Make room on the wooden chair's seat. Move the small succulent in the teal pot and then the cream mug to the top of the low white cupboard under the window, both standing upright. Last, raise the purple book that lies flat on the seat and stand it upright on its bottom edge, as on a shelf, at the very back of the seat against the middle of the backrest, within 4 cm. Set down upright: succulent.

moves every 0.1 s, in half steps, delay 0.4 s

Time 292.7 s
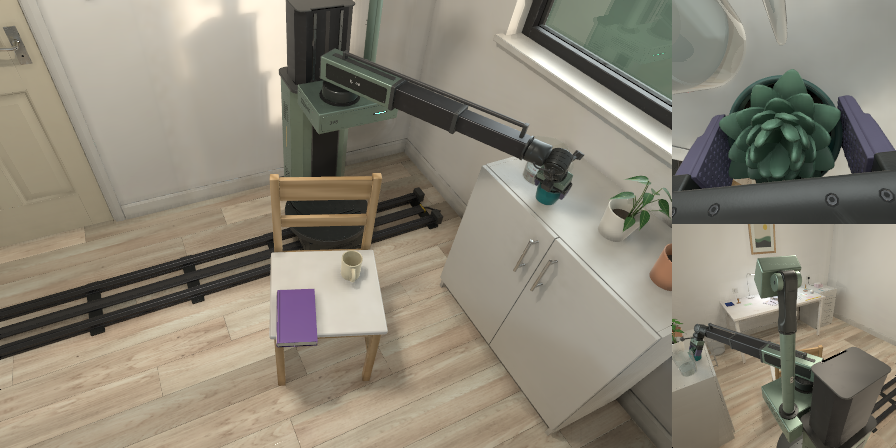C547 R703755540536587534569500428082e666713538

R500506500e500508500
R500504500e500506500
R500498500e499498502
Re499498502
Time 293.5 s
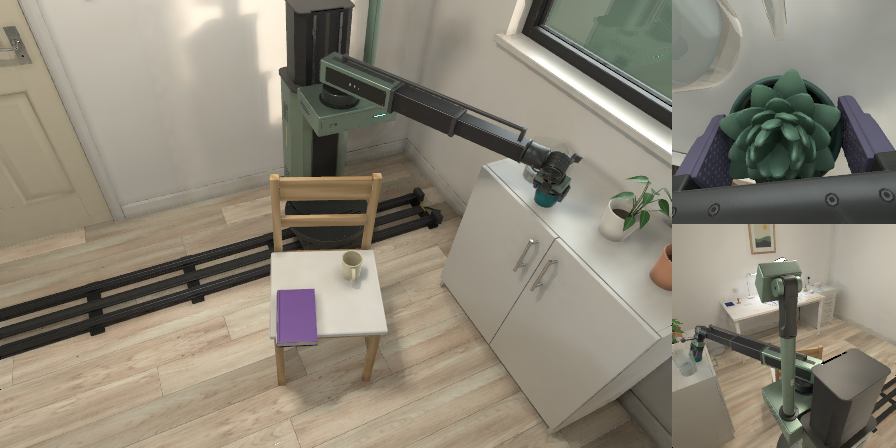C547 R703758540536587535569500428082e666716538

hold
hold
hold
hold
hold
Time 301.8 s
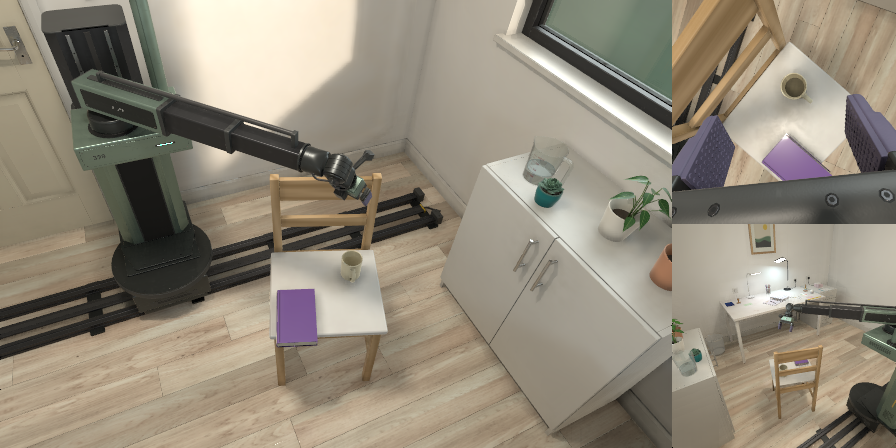C547 R530740508531585543581500442094e492699497

R500540500e500538500
R500546500e500542500
R500550500e501544503
R500558500e503544505
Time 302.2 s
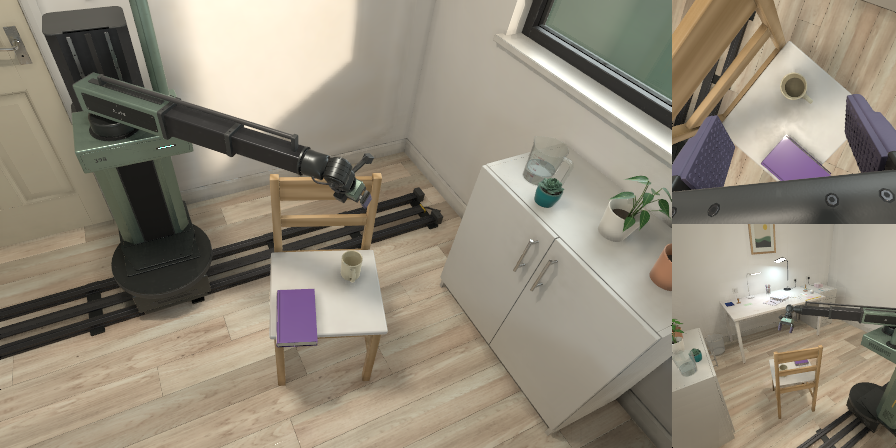C547 R530744508531585543581500442094e492703497

R500556500e503544503
R500552500e500542500
R500552500e500542500
R500552500e500544500
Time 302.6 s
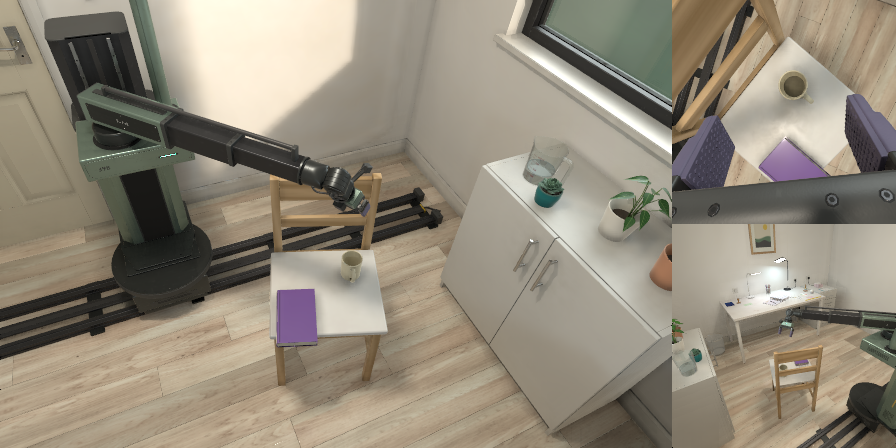C547 R530753508530585543581500442094e492712497

R500554500e500542500
R500554500e500542500
R500554500e500542500
R500554500e500544500
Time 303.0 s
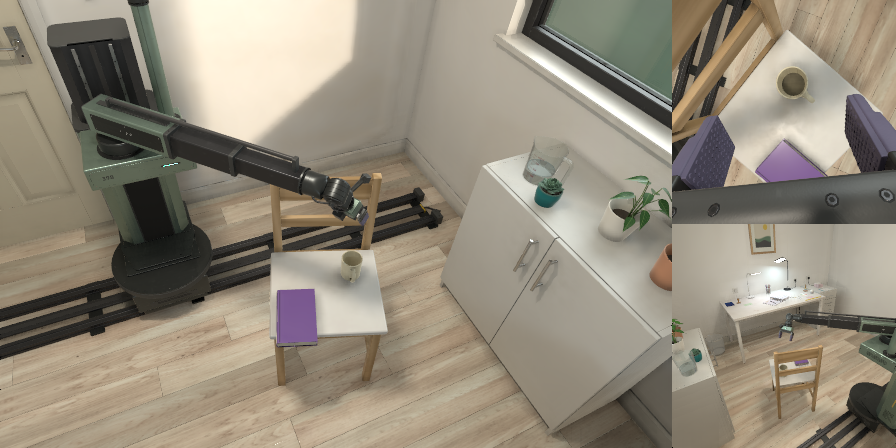C547 R530762508530586542581500442094e492722498

R500554500e500544500
R500552500e500542500
R500552500e500542500
R500552500e500542500
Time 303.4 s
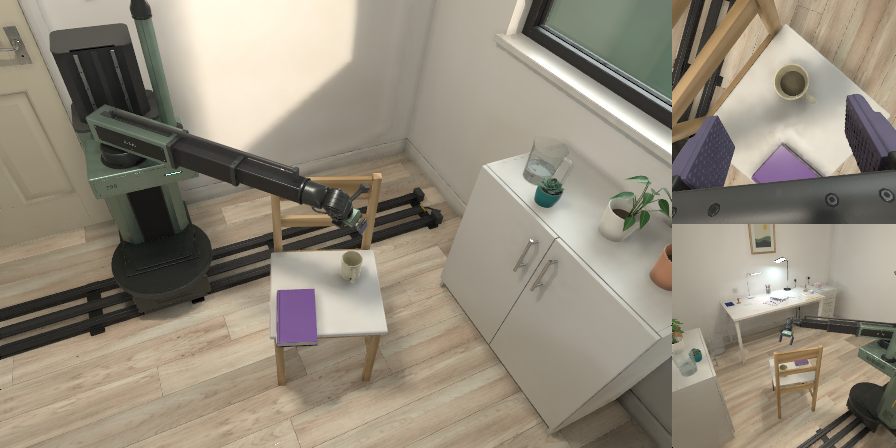C547 R530774508530586542581500442094e492732498

R500552500e500542500
R500552500e500542500
R500552500e500542500
R500552500e500544500
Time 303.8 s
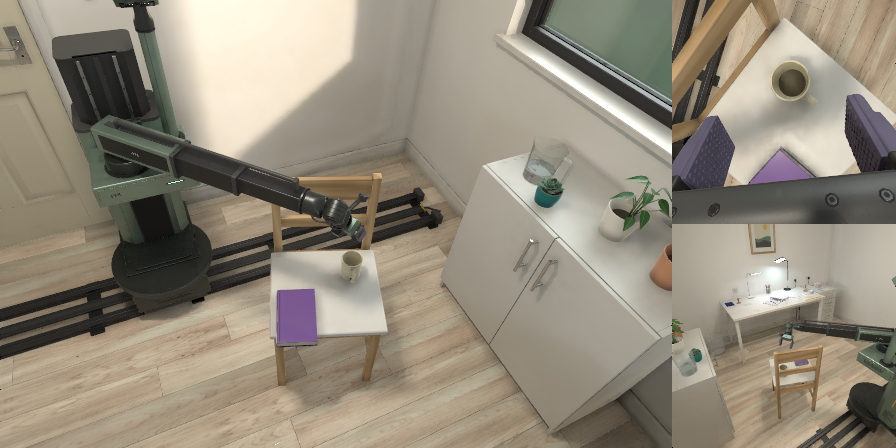C547 R530782508530586542581500442094e492742498

R500554500e500542500
R500552500e500542500
R500554500e500544500
R500554500e500542500
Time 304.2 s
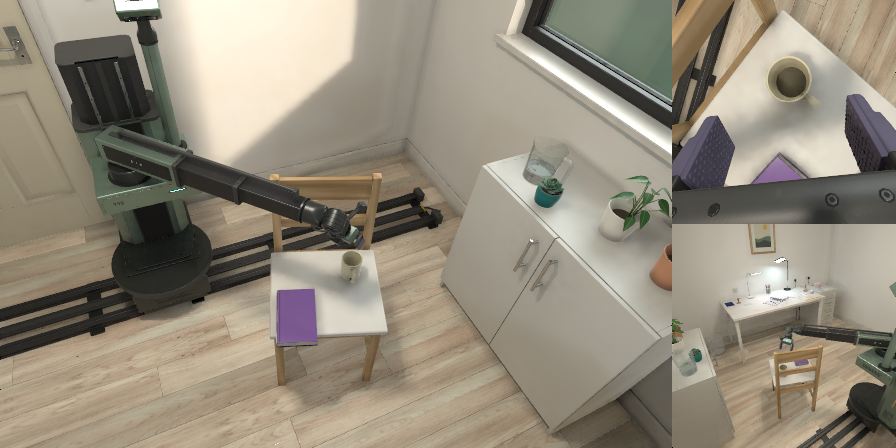C547 R530794508530586542581500442094e492752498

R500552500e500542500
R500552500e500542500
R500554500e500542500
R500552500e500542500
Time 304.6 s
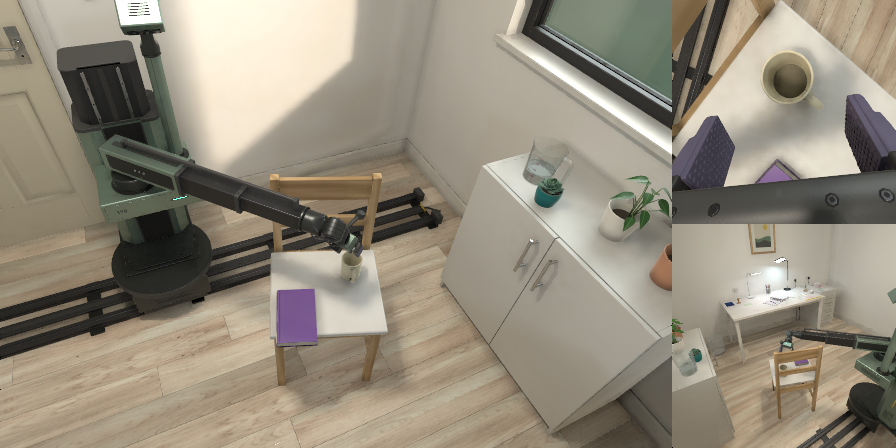C547 R530804508530586542581500442094e492762498

R500550500e500544500
R500546500e499542497
R500538500e497542497
R500528500e499530497
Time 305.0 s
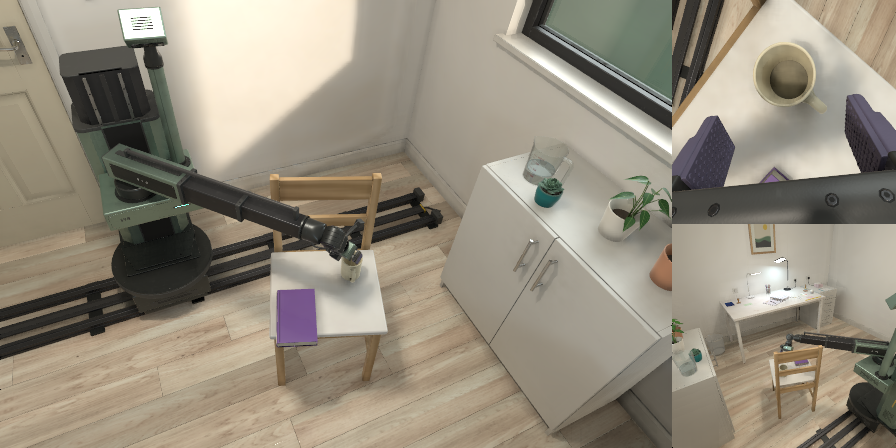C547 R530812508530586542581500442094e492772498

R500518500e498518499
R500510500e500510500
hold
hold
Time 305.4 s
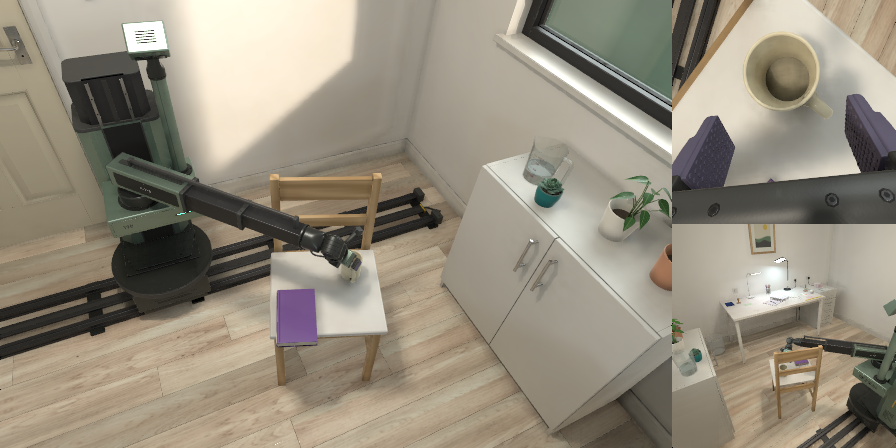C547 R530823508531585543581500442094e492782497

R513500519
R527500540
R534500546
R530500543
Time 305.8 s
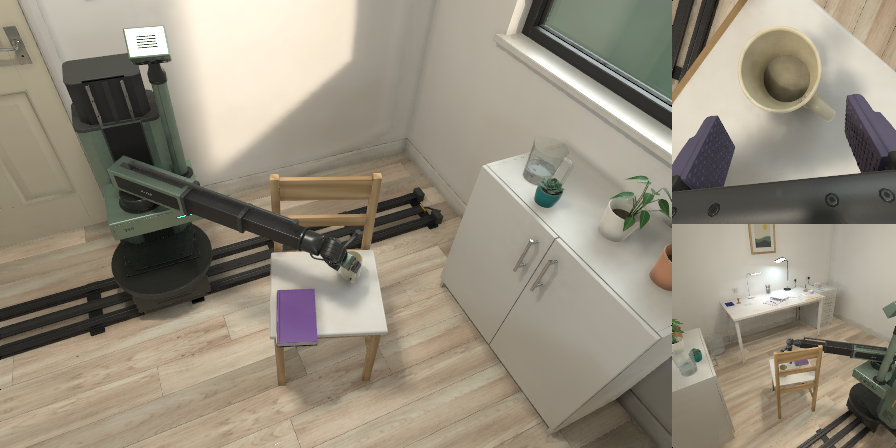C547 R530826508531585543581500442094e492784497

R519500527
hold
hold
hold
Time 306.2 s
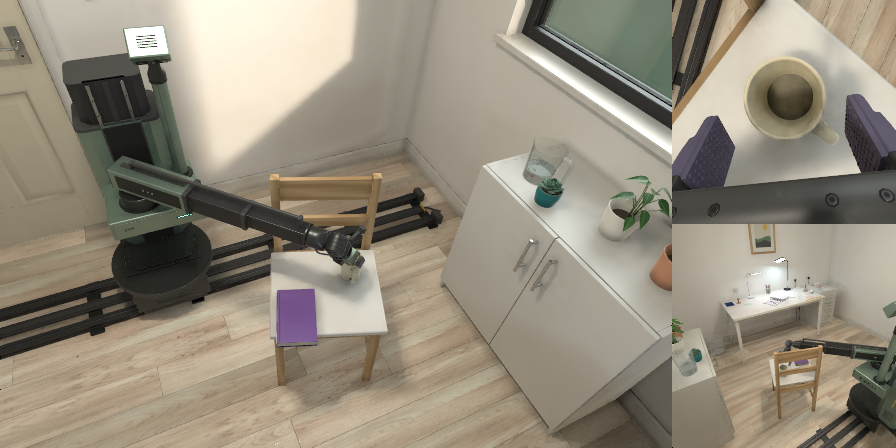C547 R534826515531585543581500442094e496784503

R500510500e497510501
R500526500e499526502
R500542500e499538502
R500550500e501544503
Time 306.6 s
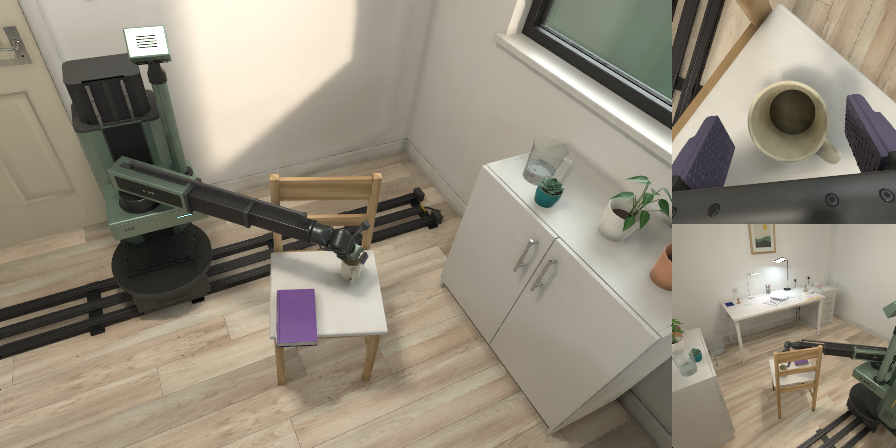C547 R537826519531585543581500442094e498784506

R500554500e501544504
R500550500501498498500e501544503
R500540500e496542499
R500524500e496526499
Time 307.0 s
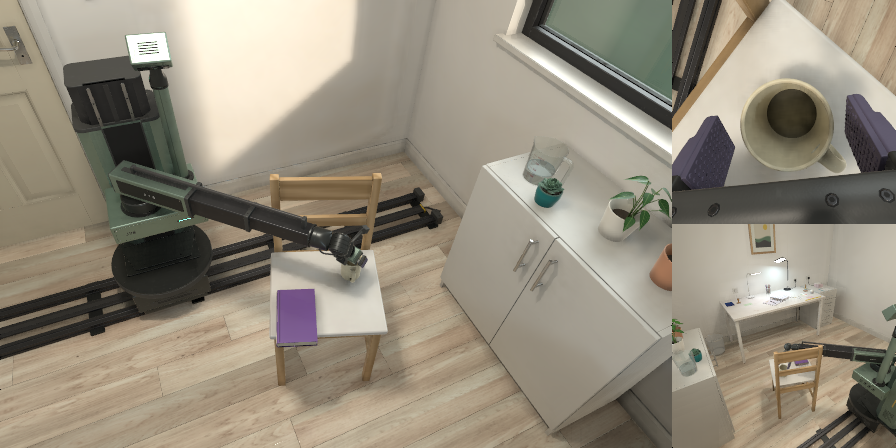C547 R537832519531585543581500442094e498789506

hold
hold
hold
hold
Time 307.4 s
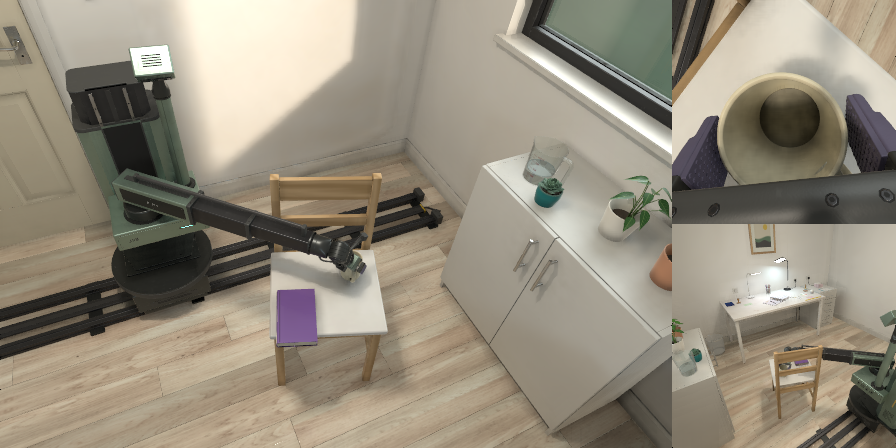C547 R537842519531585543582500442094e498799506

R500500500500500500460
R500500500500500500460
R500500500500500500460
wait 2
R500500500500500500460
R500500500500500500490
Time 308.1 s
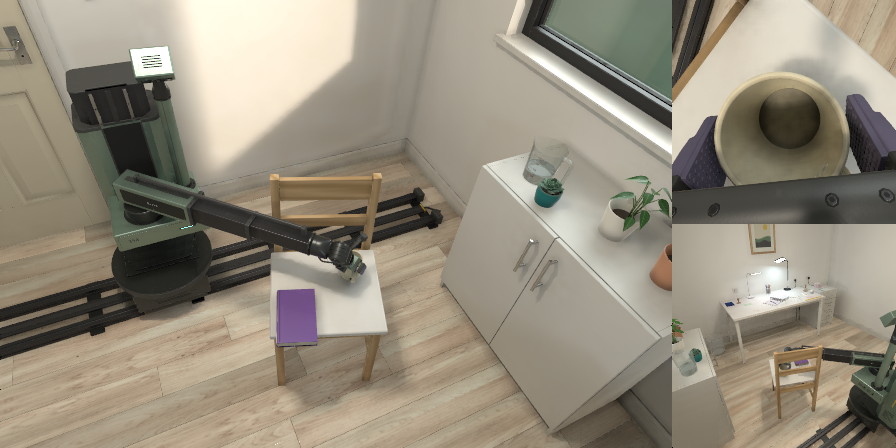C547 R537842519531585543582500442094e498800506

R500500500500500500490
R500500500500500500490
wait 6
R500496500
R500490500e499490502
R500482500e499482502
R500476500e497476501
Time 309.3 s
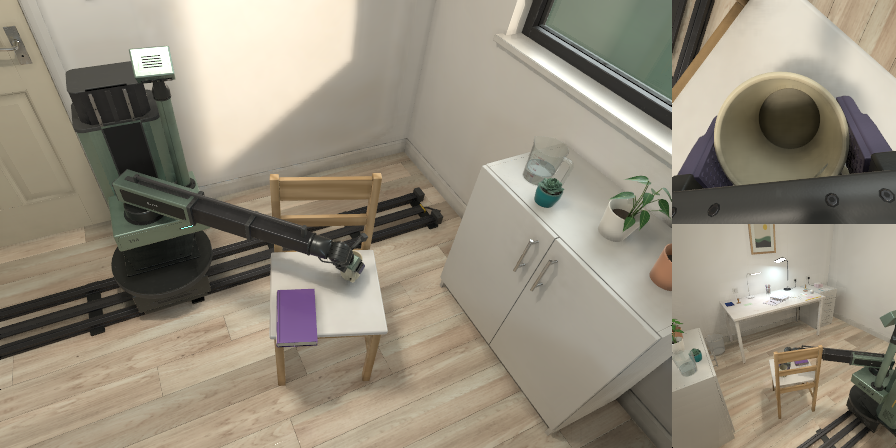C547 R537842519531585543582500442080e498800506

R498466499e498468499
R498460499e498460499
R500454500e498458499
R500450500e497458497
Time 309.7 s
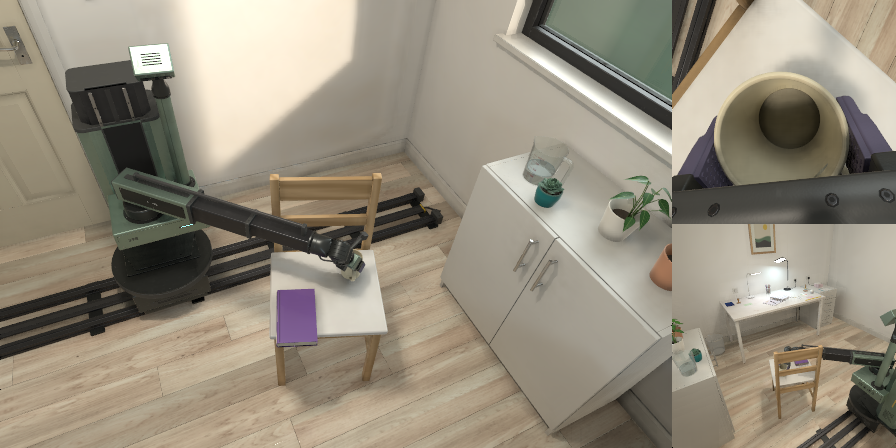C547 R537839519531585543582500442080e498798506

R500444500e495456496
R500442500e495458496
R500444500e496458499
R498448499e498458499
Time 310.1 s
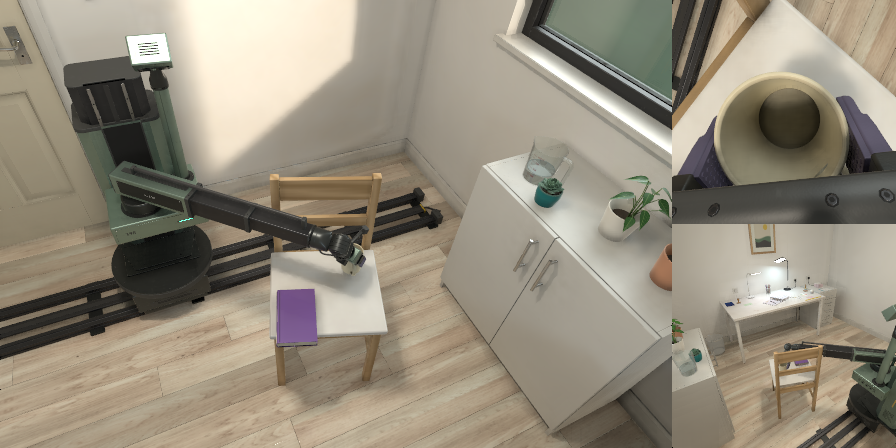C547 R537830519531585544582500442080e498790506

R498446499e498458499
R500446500e498458499
R500448500e500458500
R500448500e500456500
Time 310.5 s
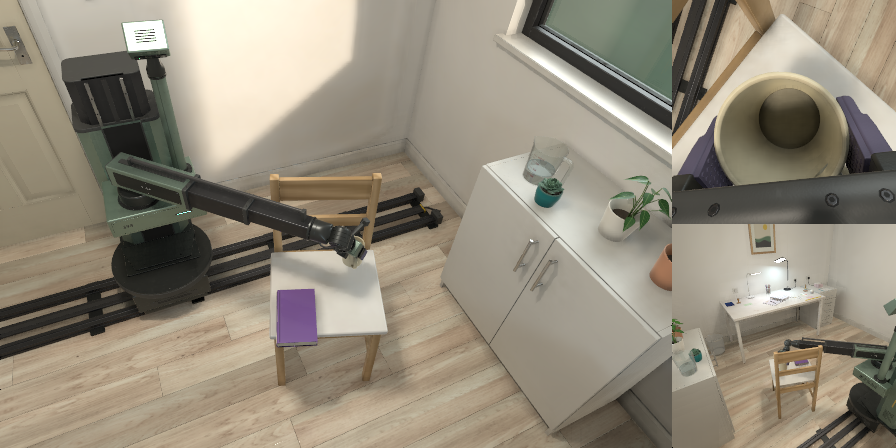C547 R537820519532584545582500442080e498780505

R500446500e498458499
R500446500e498458499
R500446500e498458499
R500446500e498458499
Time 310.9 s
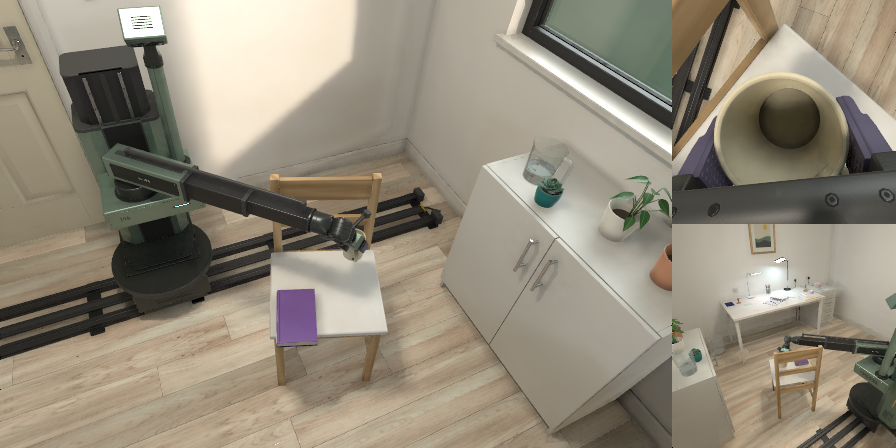C547 R537810519531584544582500442080e498770506

R500444500e498458499
R500444500e498456499
R498448499e498458499
R498448499e498458499
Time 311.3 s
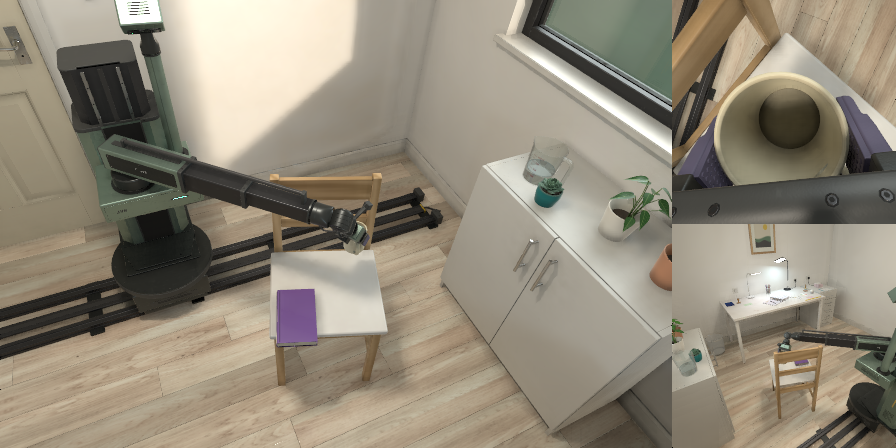C547 R537801519532584545582500442080e498760506

R500446500e498458499
R500446500e500458500
R500448500e500458500
R500444500e498456499
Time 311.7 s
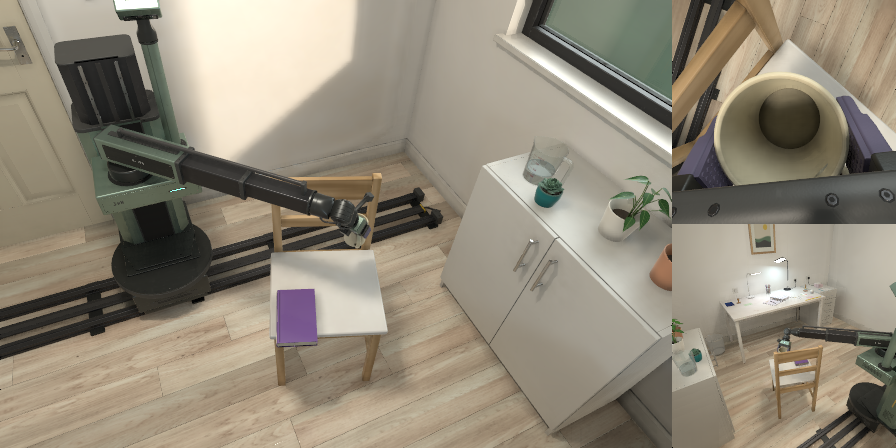C547 R537791519532584545582500442080e498750505

R500446500e498458499
R500446500e498458499
R500446500e498458499
R498446499e498458499
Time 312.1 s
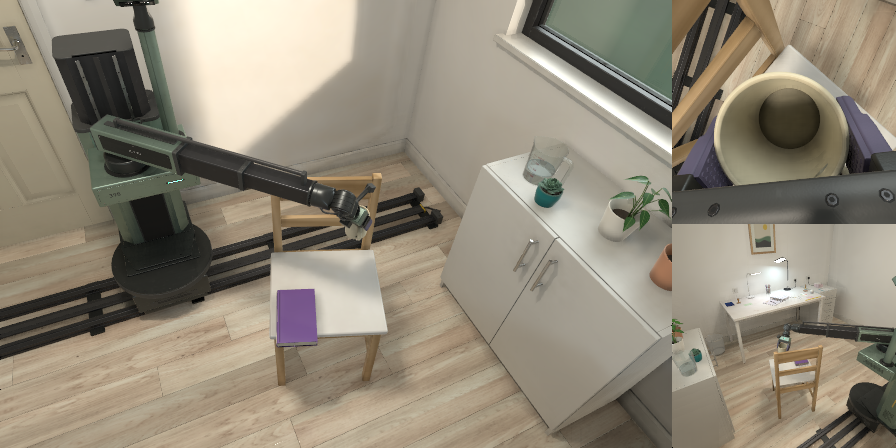C547 R537781519532584544582500442080e498740506

R498448499e498458499
R500446500e498458499
R500448500e500458500
R500446500e498458499
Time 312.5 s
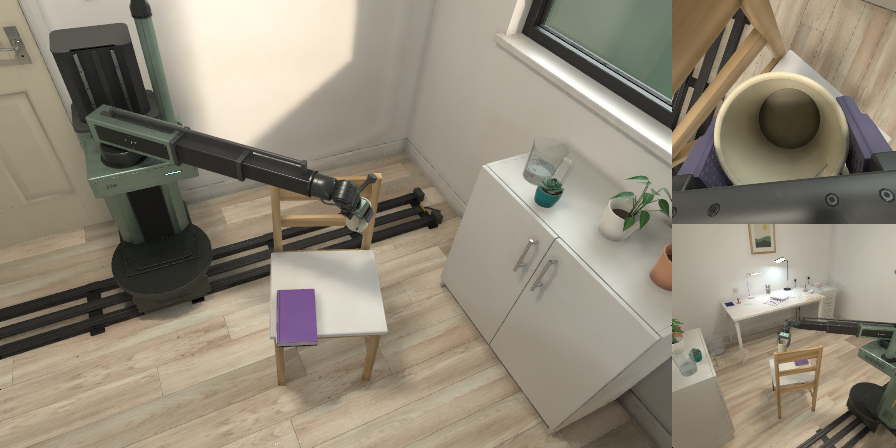C547 R537770519532584545582500442080e498730506

R500448500e500458500
R500454500e501458503
R500462500e501460504
R500472500e499472502
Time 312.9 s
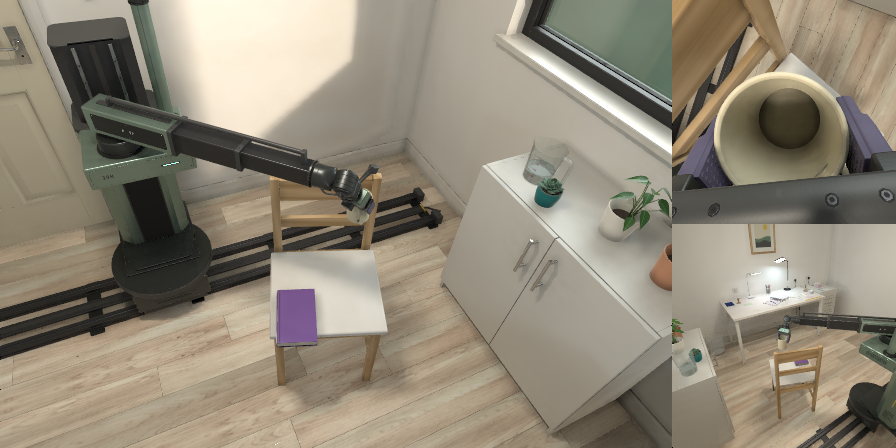C547 R537760519532584544582500442080e498720506

R500482500e499484502
R500490500e499492502
Re497498501
hold
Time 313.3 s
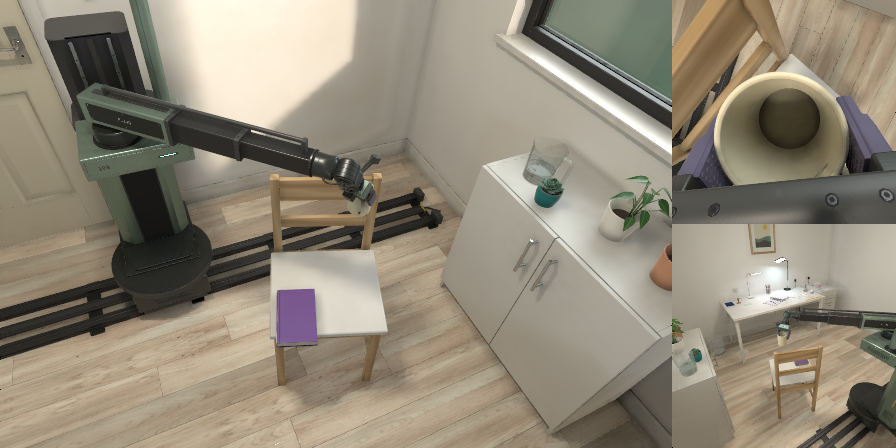C547 R537751519531585543582500442080e498710506

R498500499
hold
hold
R503500459500516500500
R503500417500532500500
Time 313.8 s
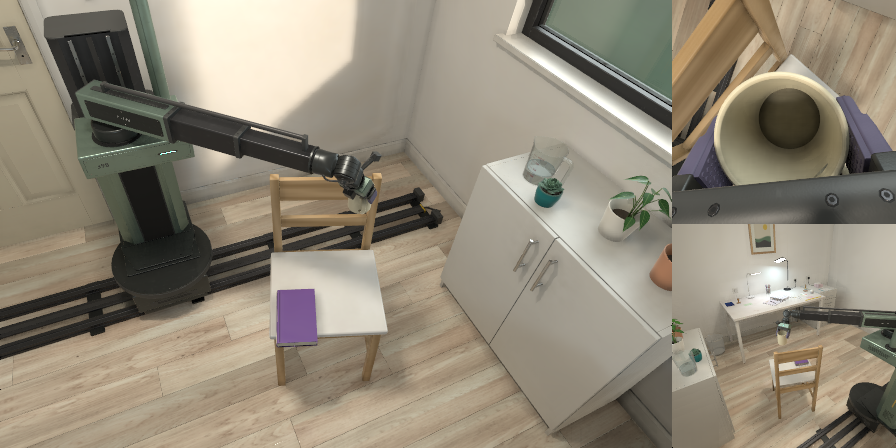C547 R537749519531585543582500442080e498708506

R500500399500536500500
R498500401500536500500
R495500398500538500500
R493500397498538499500
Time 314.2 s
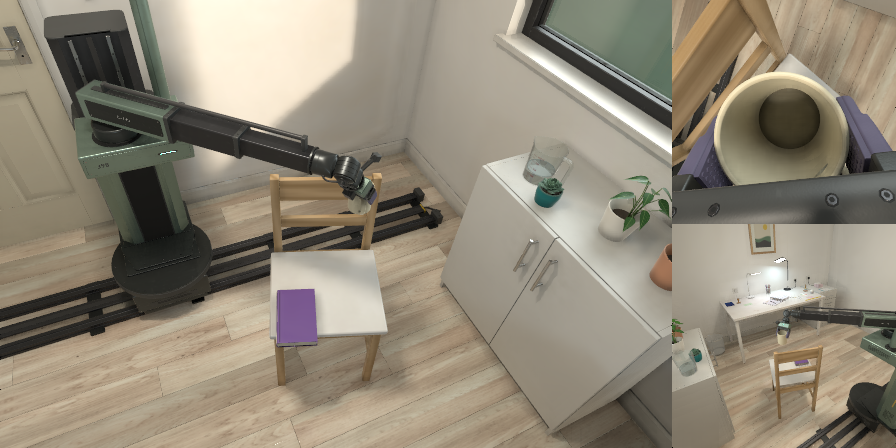C547 R537749518531585543581500441080e498708504

R488498398498536499500
R484498397500536500500
R480500397500538500500
R476500398498536499500
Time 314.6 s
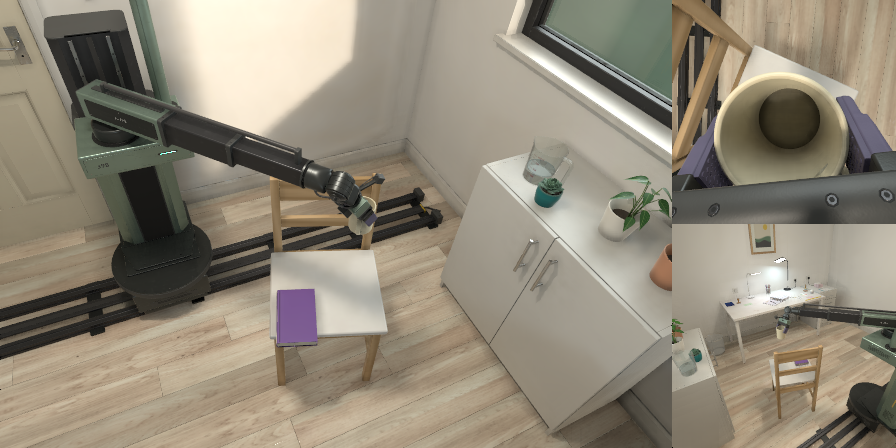C547 R537749493543585531558500419080e493708489

R471500399499536497500
R469500400500536500500
R466500401500536500500
R464500401500536500500
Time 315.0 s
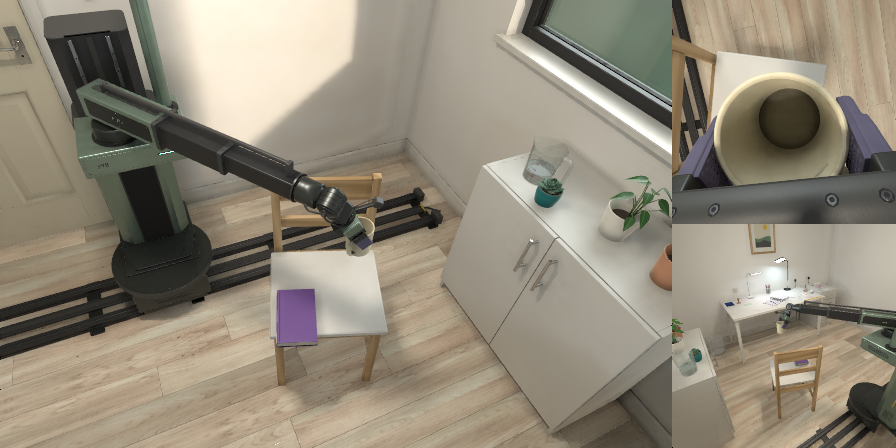C547 R534749470549585518534500406080e488707474

R460500401500534500500
R457500405498534499500
R452498407498534499500
R454500414500532500500
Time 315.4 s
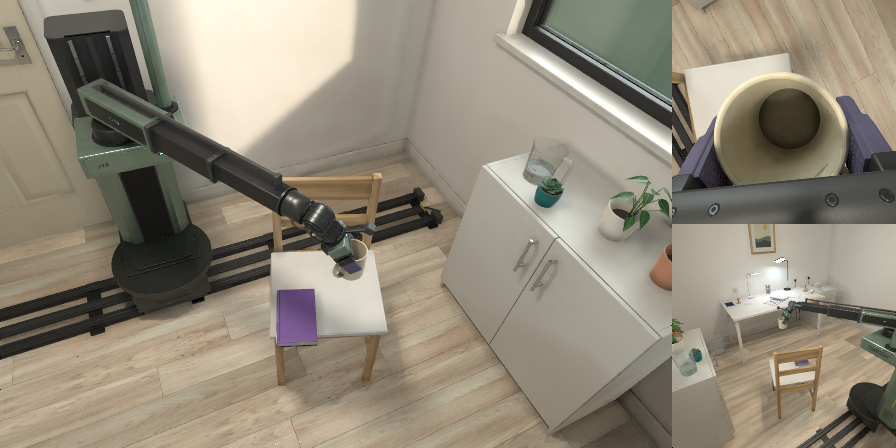C547 R527749448553585504507500400080e481708461

R471500447500520500500
hold
hold
R499500502
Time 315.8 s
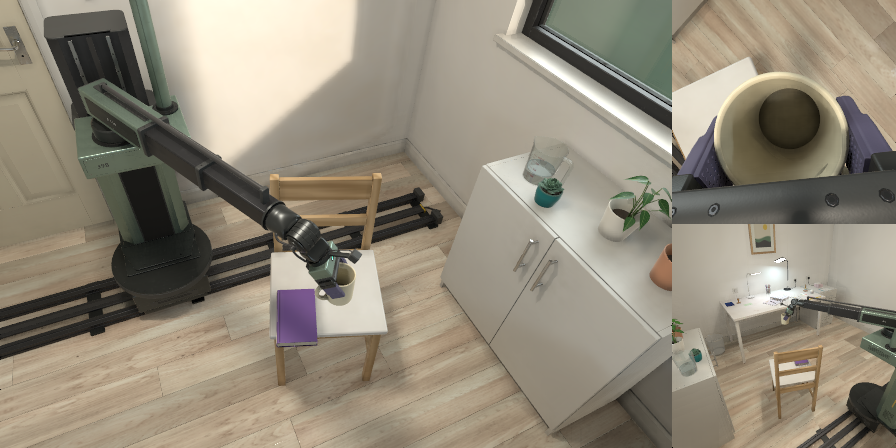C547 R518749427552585490481500402080e473708448

hold
hold
B500501500
B500505500
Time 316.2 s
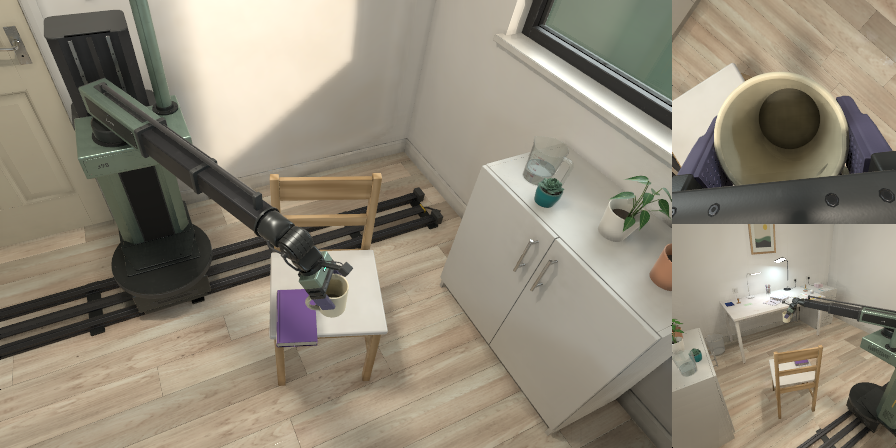C547 R515749420551585485472500404080e471708444

B500510500
B500516500
B500521500
B500526500
R500500500 B500531500
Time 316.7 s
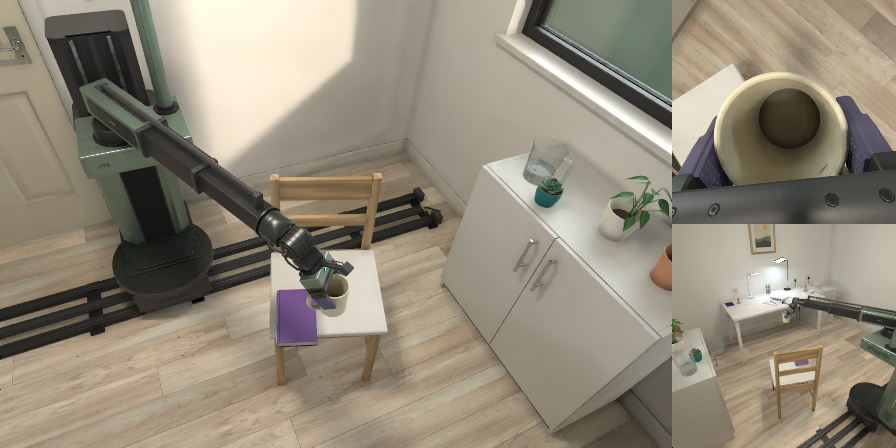C547 R515749420551585485472500404080e472708444

B500536500
B499541500
B499545500
B500549500
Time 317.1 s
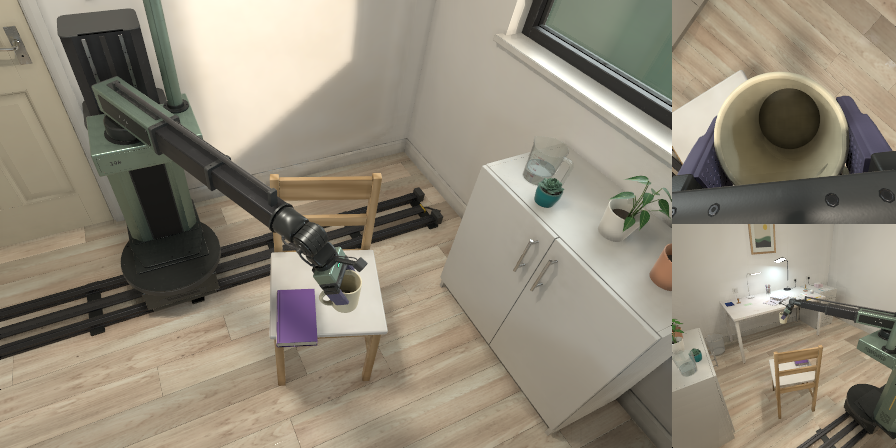C547 R525749424551585485472500404080e480708447

B500553500
B500557499
B500560499
B499563500
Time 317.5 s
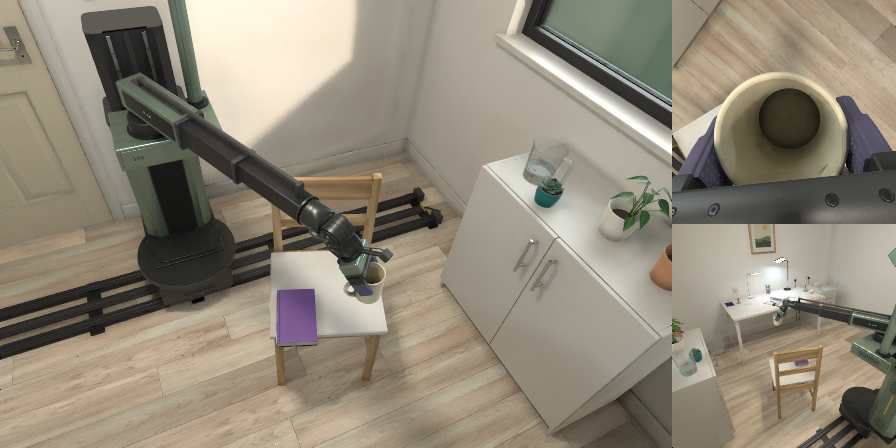C547 R542749432551585485472500404080e496708455

B499565500
B500567500
B500569500
B499571500
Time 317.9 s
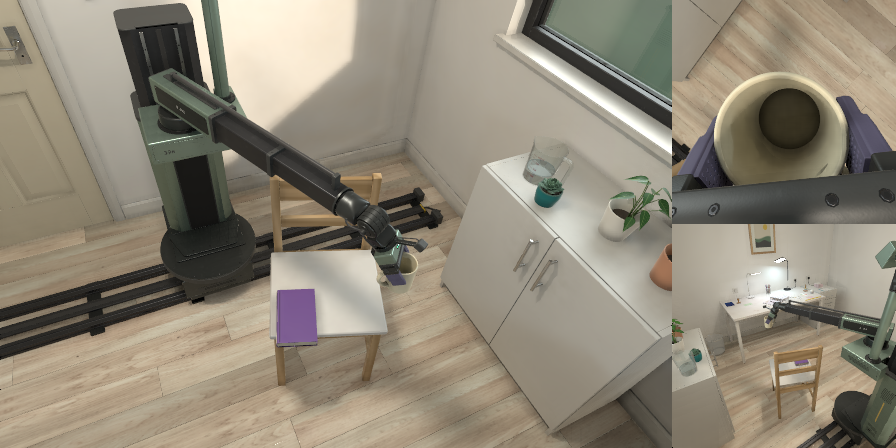C547 R565749442551585485472500404080e519708464

B499573500
B500573500
B500573500
B499572499
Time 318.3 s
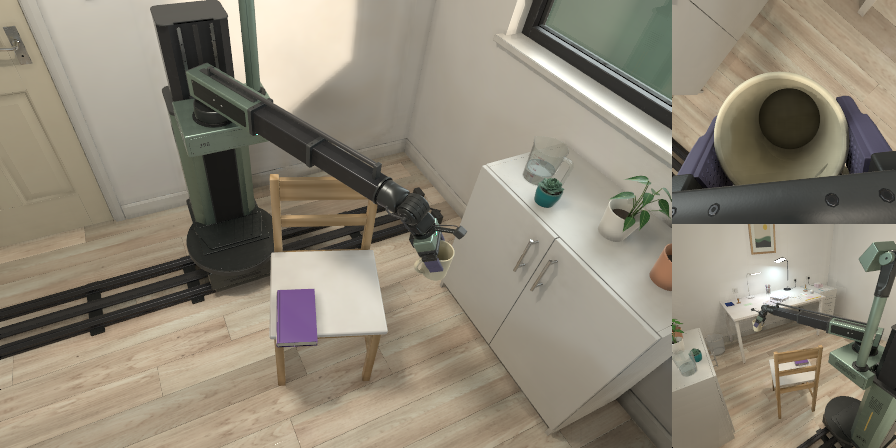C547 R593749454551585485472500404080e546708477

B499572499
B500571500
B500571500
B499569500
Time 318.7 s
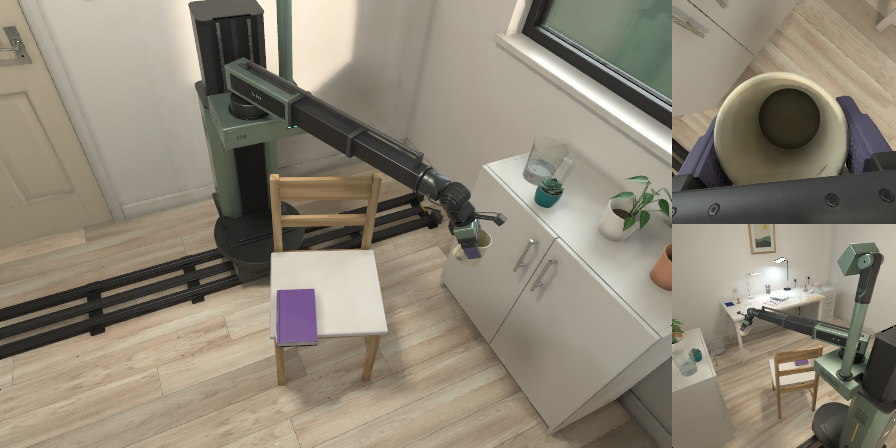C547 R619749466551585485472500404080e575708490

B499566500
B500564500
B499561500
B499558500
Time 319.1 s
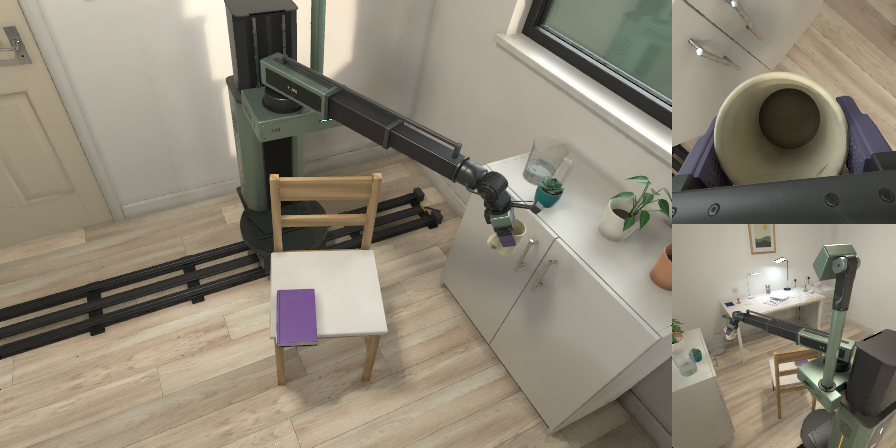C547 R651749480551585485472500404080e604708502

B500554500
B500551500
B500547500
B499543499
